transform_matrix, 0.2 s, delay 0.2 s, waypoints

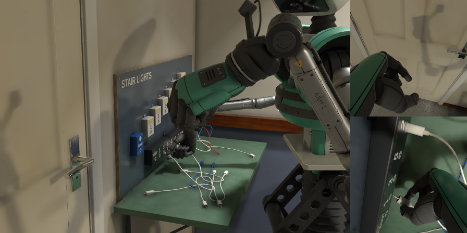R 441 -400 879, 66 61 -43, -12 -49 -87, 2, tips 15 35 124, 16 59 125, 6 45 65, -10 42 57, -22 41 52. L 338 422 1219, 15 -56 -81, -96 -27 1, 14, tips 15 -26 124, 15 -67 125, 6 -43 74, -10 -41 66, -21 -39 60. Base. Camera 317 1119 1389, 7 -97 -23, -100 -7 1
right matrix: 0.741 -0.115 0.662 0.441 -0.623 -0.488 0.612 -0.400 0.253 -0.865 -0.433 0.879; gripper: 0.002; thumb: 0.015 0.035 0.124; index: 0.016 0.059 0.125; middle: 0.006 0.045 0.065; ring: -0.010 0.042 0.057; little: -0.022 0.041 0.052
left matrix: 0.225 -0.962 0.152 0.338 -0.780 -0.272 -0.563 0.422 0.584 0.008 -0.812 1.219; gripper: 0.014; thumb: 0.015 -0.026 0.124; index: 0.015 -0.067 0.125; middle: 0.006 -0.043 0.074; ring: -0.010 -0.041 0.066; little: -0.021 -0.039 0.060
base: 0.000 0.000 0.000

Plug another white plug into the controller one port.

right matrix: 0.741 -0.115 0.661 0.438 -0.622 -0.488 0.612 -0.399 0.252 -0.865 -0.433 0.879; gripper: 0.000; thumb: 0.017 0.040 0.123; index: 0.017 0.053 0.123; little: -0.021 0.041 0.051
left matrix: 0.227 -0.962 0.149 0.337 -0.780 -0.272 -0.563 0.422 0.583 0.012 -0.813 1.219; thumb: 0.015 -0.027 0.125; index: 0.015 -0.068 0.126; middle: 0.007 -0.043 0.074; little: -0.021 -0.039 0.059
